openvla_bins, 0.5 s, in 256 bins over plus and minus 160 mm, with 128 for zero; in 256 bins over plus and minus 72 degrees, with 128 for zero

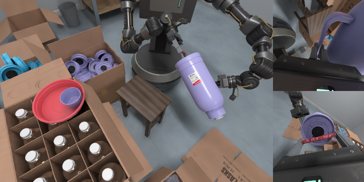R 247 -205 790, 38 91 -19, -53 5 -85, 105. L 380 -30 835, -86 12 50, -50 3 -86, 9. Camera 1277, -1 -56 -83

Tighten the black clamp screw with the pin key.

131 133 126 128 128 128 221 128 128 128 128 128 128 0
